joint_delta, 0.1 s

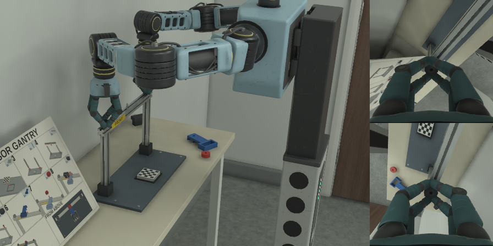R joints 75 19 -78 98 76 -99 57, 431 -14 247, 0 0 -100, 94 33 0, 0, tips 19 -7 130, 19 4 130, -19 6 131, -19 -6 130. L joints 97 68 -102 114 -90 84 -98, 430 287 248, -1 0 -100, -80 -60 0, 0, tips 20 0 129, 19 -7 131, -19 -5 130, -19 7 130. Torso joints 756. Base. Camera -283 1666 924, 30 -87 -40, -94 -34 4

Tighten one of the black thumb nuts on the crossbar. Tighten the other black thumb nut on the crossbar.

R501504500506500504472506t500490500i500510500m500509499r500490500 L520498478500507494535504t499516502i500492499m500490500r500508500 B500500500
